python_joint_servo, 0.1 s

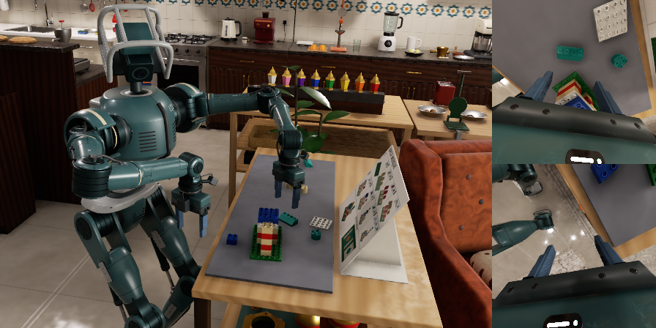R joints 95 42 -102 124 -92 80 -7, 354 -129 86, 0 0 -100, 100 0 0, 75. L joints 99 32 -105 85 -81 81 117, 522 160 112, 0 0 -100, 92 -40 0, 78. Torso joints 371. Base. Camera 1107 -1067 811, -48 79 -39, 85 53 3
right.servo_j([1.664, 0.728, -1.789, 2.170, -1.606, 1.399, -0.128])
right.gripper.move(0.075)
left.servo_j([1.729, 0.567, -1.827, 1.486, -1.421, 1.410, 2.048])
left.gripper.move(0.078)
torso.move(0.371)
base.move(0.000, 0.000, 0.000)

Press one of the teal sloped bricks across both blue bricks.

left.servo_j([1.690, 0.629, -1.868, 1.514, -1.455, 1.352, 2.115])
